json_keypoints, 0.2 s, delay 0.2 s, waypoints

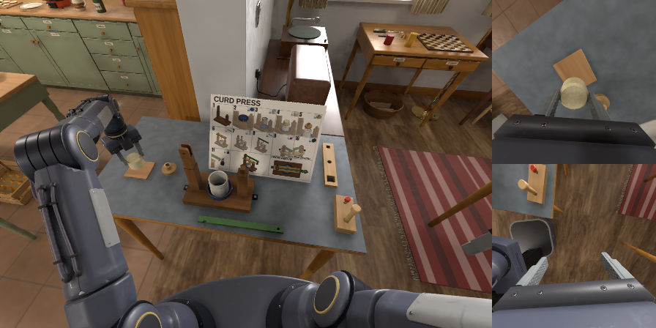R 139 -518 283, 0 0 -100, 0 -100 0, 103. L 623 362 104, 0 0 -100, 65 -76 0, 55. Base. Head -6 50. Camera 49 -8 711, 63 -7 -77, -11 -99 0
{"right": {"points": [139.0, -518.3, 402.8, 138.9, -456.9, 282.8, 138.6, -580.1, 282.9]}, "left": {"points": [623.2, 361.2, 223.8, 647.2, 333.3, 103.6, 598.9, 390.1, 103.9]}, "base": [0.0, 0.0, 0.000], "head": [-0.105, 0.881]}

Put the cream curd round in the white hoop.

{"right": {"points": [138.6, -519.1, 402.5, 138.5, -457.6, 282.5, 138.2, -580.8, 282.5]}, "left": {"points": [546.2, 300.1, 243.8, 569.2, 271.8, 123.9, 523.0, 327.2, 123.6]}, "base": [0.2, -0.5, 0.000], "head": [-0.109, 0.880]}
